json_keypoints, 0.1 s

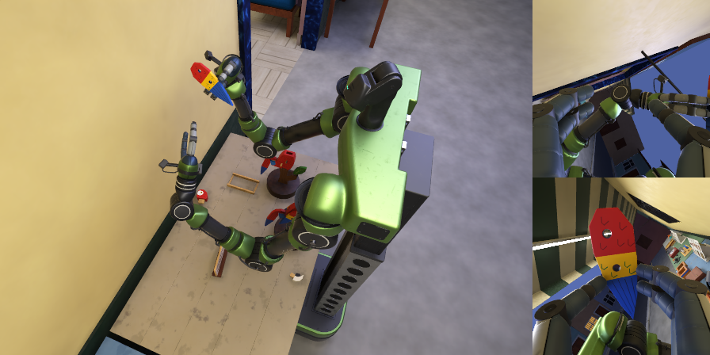R 453 22 804, -13 96 25, 52 28 -81, 35, tips 0 -27 145, 12 26 146, -12 26 146. L 539 71 633, 32 -88 34, -45 18 88, 67, tips 0 43 145, 12 -41 146, -12 -42 146. Base. Camera 92 640 1366, 18 -55 -82, -94 -35 2
{"right": {"points": [468.2, -93.0, 773.1, 438.8, 14.2, 826.0, 467.4, 29.8, 781.3], "thumb": [0.0, -26.5, 144.9], "index": [11.5, 26.1, 146.4], "middle": [-11.5, 25.8, 146.5]}, "left": {"points": [500.1, 177.4, 591.7, 519.0, 79.0, 671.0, 558.0, 63.5, 594.2], "thumb": [0.0, 43.1, 145.2], "index": [11.5, -41.4, 146.5], "middle": [-11.5, -41.5, 146.5]}, "base": [0.0, 0.0, 0.000]}

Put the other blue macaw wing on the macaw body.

{"right": {"points": [493.2, -97.7, 749.9, 463.2, 17.5, 775.3, 483.3, 23.2, 740.8], "thumb": [0.0, -16.9, 142.5], "index": [11.5, 17.3, 144.5], "middle": [-11.5, 17.2, 144.6]}, "left": {"points": [500.1, 177.6, 591.6, 518.9, 79.3, 671.1, 558.1, 63.7, 594.0], "thumb": [0.0, 43.4, 145.2], "index": [11.5, -41.5, 146.5], "middle": [-11.5, -41.8, 146.5]}, "base": [0.1, 0.1, 0.000]}
